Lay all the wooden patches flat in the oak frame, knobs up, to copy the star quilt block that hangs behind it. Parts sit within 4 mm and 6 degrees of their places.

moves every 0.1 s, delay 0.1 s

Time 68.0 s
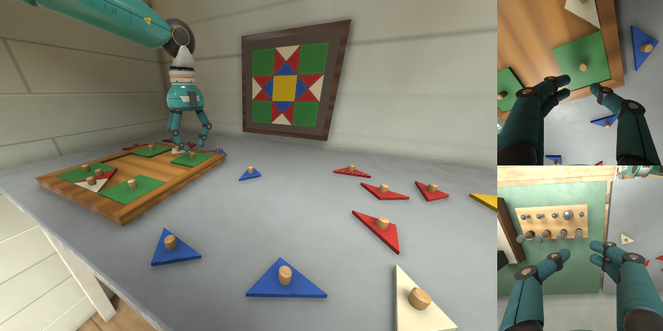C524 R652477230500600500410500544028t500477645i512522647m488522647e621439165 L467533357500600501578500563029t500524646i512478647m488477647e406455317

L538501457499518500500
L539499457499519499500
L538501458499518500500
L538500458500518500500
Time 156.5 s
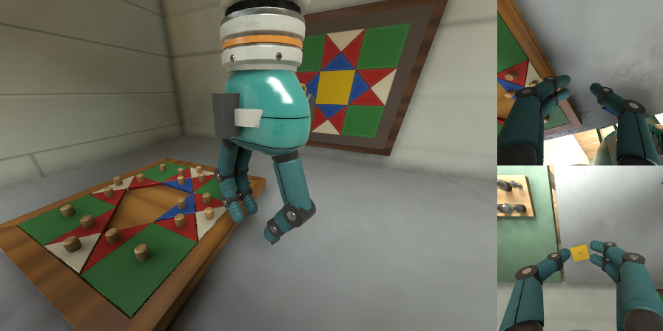C524 R638475237501600500408501539029t500477646i512523647m488522647e622438167 L509533283500600500559500419029t500524646i512478647m488478647e455455326

L543500454500519499500
L541500451499519499500
L539500449499519500500
L535501450500519500500e556502469
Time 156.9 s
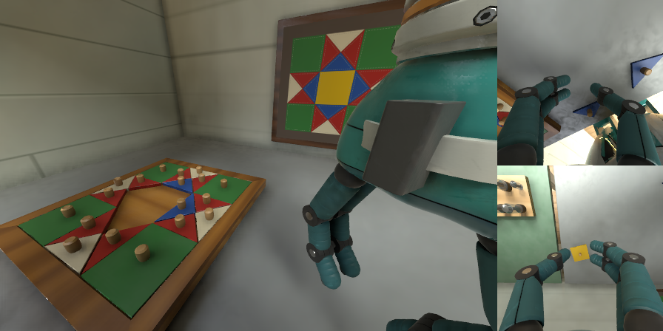C524 R638475237501600500408501539029t500477646i512523647m488522647e622438167 L527534262500600500533500406029t500524646i512478647m488478647e484458317

L531502453500519499500
L526506459500519499500
L519509467500517499500
L510506482500511499500
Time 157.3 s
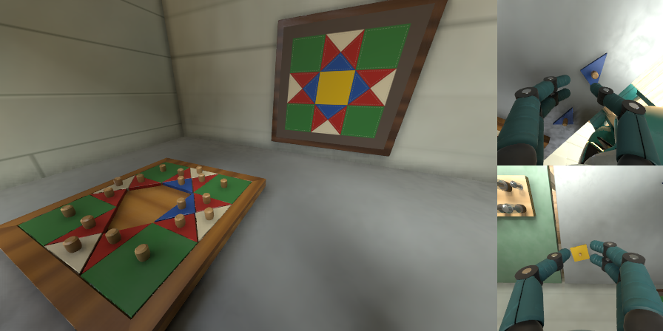C524 R638475237501600500408501539029t500477646i512523647m488522647e622438167 L540535242500600501505501400029t500524646i512478647m488478647e502460303

L503502494
hold
L500500500499500500500
hold
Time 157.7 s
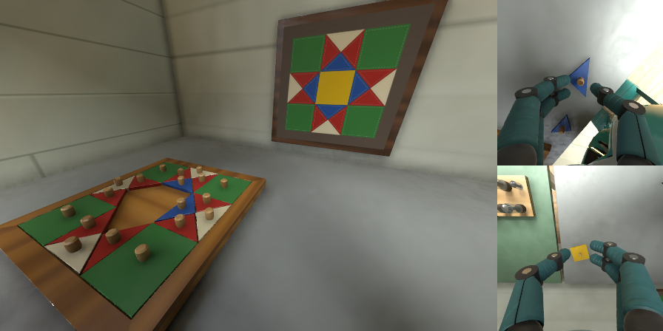C524 R638475237501600500408501539029t500477646i512523647m488522647e622438167 L541536239500600500499500400029t500524646i512478647m488478647e504460302

hold
L497511499t500495500i500504500m500504500
L494521497i500505500m500505500
L495521497t500495500i500505500m500505500
